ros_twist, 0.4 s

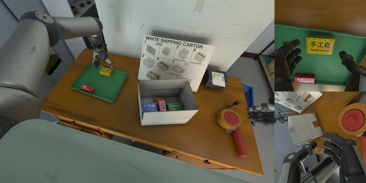R 459 -421 203, 16 75 -64, -13 -62 -77, 15, tips 0 -18 145, 23 15 146, 0 15 147, -23 15 146. L 652 409 72, -1 -1 -100, -4 -100 1, 93, tips 0 56 145, 23 -55 147, 0 -55 146, -23 -55 147. Base. Head 15 57. Camera 122 17 701, 52 14 -84, 26 -96 0

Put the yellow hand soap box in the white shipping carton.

right_twist: {linear: {x: 0.000, y: 0.000, z: 0.000}, angular: {x: 0.00, y: 0.00, z: 0.00}}
right_gripper: {position: 0.015}
right_thumb: {thumb_x: 0.000, thumb_y: 0.000, thumb_z: 0.000}
right_index: {index_x: 0.000, index_y: 0.000, index_z: 0.000}
right_middle: {middle_x: 0.000, middle_y: 0.000, middle_z: 0.000}
right_ring: {ring_x: 0.000, ring_y: 0.000, ring_z: 0.000}
left_twist: {linear: {x: 0.002, y: 0.000, z: -0.106}, angular: {x: 0.00, y: 0.00, z: 0.00}}
left_gripper: {position: 0.090}
left_thumb: {thumb_x: 0.000, thumb_y: -0.011, thumb_z: 0.000}
left_index: {index_x: 0.000, index_y: 0.006, index_z: 0.000}
left_middle: {middle_x: 0.000, middle_y: 0.006, middle_z: 0.000}
left_ring: {ring_x: 0.000, ring_y: 0.006, ring_z: 0.000}
cmd_vel: {linear: {x: 0.000, y: 0.000}, angular: {z: 0.000}}
head: {pan: 0.00, tilt: 0.00}
